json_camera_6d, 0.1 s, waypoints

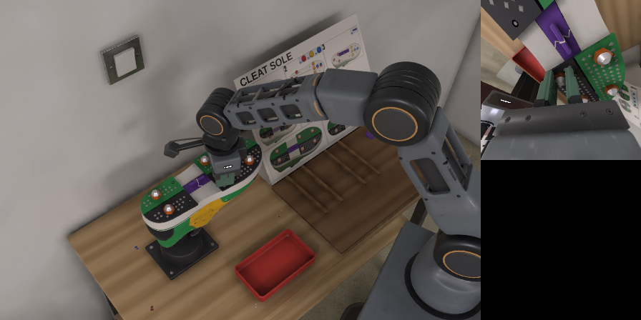R -37 33 1135, 0 64 77, -26 -74 62, 18. Camera 1118, -1 -64 -77
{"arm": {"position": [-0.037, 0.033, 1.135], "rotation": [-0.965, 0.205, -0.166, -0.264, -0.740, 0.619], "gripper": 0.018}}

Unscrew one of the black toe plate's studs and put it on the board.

{"arm": {"position": [-0.037, 0.032, 1.135], "rotation": [-0.364, 0.716, -0.595, -0.931, -0.278, 0.236], "gripper": 0.000}}
